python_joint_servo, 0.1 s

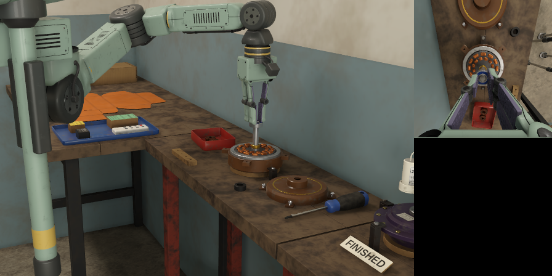R joints -25 110 82 100 70 94 34, 660 -228 943, 1 0 -100, -93 36 -1, 19. Torso joints 604. Base. Camera -400 -1068 1282, 69 66 -28, 69 -72 0
arm.servo_j([-0.444, 1.914, 1.426, 1.747, 1.216, 1.643, 0.600])
arm.gripper.move(0.019)
torso.move(0.604)
base.move(0.000, 0.000, 0.000)

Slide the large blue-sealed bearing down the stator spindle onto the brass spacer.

arm.servo_j([-0.445, 1.887, 1.459, 1.767, 1.242, 1.615, 0.594])
torso.move(0.603)
